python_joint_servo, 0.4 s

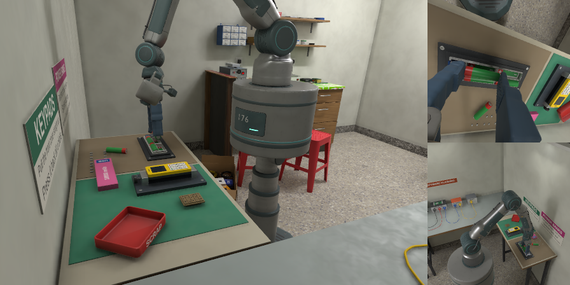R joints 23 43 116 37 25 -34, 493 -129 57, 10 23 -97, 39 89 25, 63. Torso joints 263. Base. Camera 1015 619 351, -69 -64 -34, -69 72 3
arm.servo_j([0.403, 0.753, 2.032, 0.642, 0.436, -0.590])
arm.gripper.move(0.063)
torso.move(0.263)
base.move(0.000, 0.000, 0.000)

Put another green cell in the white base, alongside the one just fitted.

arm.servo_j([0.405, 0.773, 2.033, 0.666, 0.414, -0.623])
arm.gripper.move(0.056)
